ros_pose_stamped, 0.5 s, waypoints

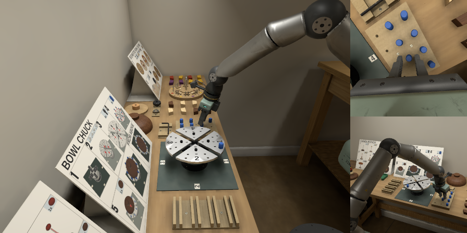R 605 -298 51, 23 -12 -97, -44 -90 0, 28. Base. Camera 715 541 556, 1 -87 -50, -100 0 -2
pose: {position: {x: 0.6045, y: -0.2982, z: 0.0512}, orientation: {x: 0.966, y: -0.224, z: 0.126, w: 0.031}}
gripper: {position: 0.0277}
base: {forward: 0.0000, left: 0.0000, turn_left: 0.000}

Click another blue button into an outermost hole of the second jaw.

pose: {position: {x: 0.6046, y: -0.2994, z: 0.0322}, orientation: {x: 0.965, y: -0.225, z: 0.129, w: 0.029}}
base: {forward: 0.0001, left: 0.0001, turn_left: 0.000}
